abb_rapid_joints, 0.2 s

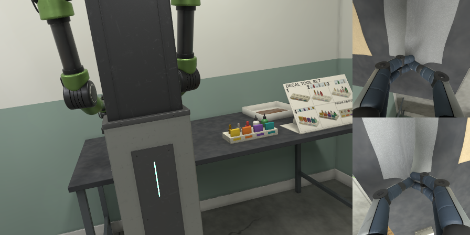R joints -23 5 74 14 -105 28, 417 -61 878, 18 -1 -98, 98 -7 18, 0, tips 0 -4 141, 12 7 144, -12 7 144. L joints -12 3 75 4 -108 8, 431 143 876, 17 -2 -98, -98 7 -17, 0, tips 0 3 141, 12 -2 142, -12 -7 144. Torso joints 843. Base. Camera -893 54 1331, 95 -18 -25, -21 -97 -12
T_ROB_R: MoveAbsJ [-23.4,4.7,74.1,13.6,-105.1,27.8], vmax, fine, tool0;
T_ROB_R: g_MoveTo 0.0;
T_ROB_R: Set_thumb [0.0,-4.2,141.0];
T_ROB_R: Set_index [11.5,6.6,143.9];
T_ROB_R: Set_middle [-11.5,6.8,144.2];
T_ROB_L: MoveAbsJ [-11.7,3.4,75.3,4.2,-108.3,7.8], vmax, fine, tool0;
T_ROB_L: g_MoveTo 0.0;
T_ROB_L: Set_thumb [0.0,3.2,140.9];
T_ROB_L: Set_index [11.5,-1.9,142.4];
T_ROB_L: Set_middle [-11.5,-7.3,144.2];
Set_torso [842.6];
Set_base [0.0,0.0,0.0];

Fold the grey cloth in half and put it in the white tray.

T_ROB_R: MoveAbsJ [-25.1,0.1,83.7,11.5,-104.1,29.8], vmax, fine, tool0;
T_ROB_R: Set_thumb [0.0,11.7,132.0];
T_ROB_R: Set_index [11.5,-6.4,137.6];
T_ROB_R: Set_middle [-11.5,-6.7,138.0];
T_ROB_L: MoveAbsJ [-12.4,-1.4,85.0,3.6,-107.5,8.6], vmax, fine, tool0;
T_ROB_L: Set_thumb [0.0,-11.7,132.0];
T_ROB_L: Set_index [11.5,7.7,137.5];
T_ROB_L: Set_middle [-11.5,8.0,137.1];
Set_base [0.0,-0.1,0.0];
